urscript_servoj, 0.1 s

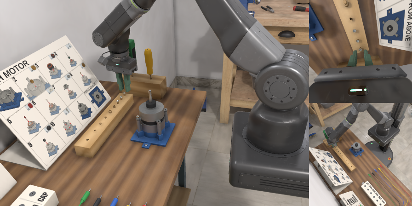R joints 15 51 77 0 52 90, 583 -208 72, 0 0 -100, 97 -25 0, 20. Torso joints 488. Camera 178 674 579, 27 -81 -52, -96 -27 -7
servoj([0.2628, 0.8940, 1.3359, 0.0030, 0.9121, 1.5621])
rq_move(208)
set_torso([0.488])

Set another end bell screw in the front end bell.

servoj([0.2611, 0.9120, 1.3385, 0.0031, 0.8912, 1.5639])
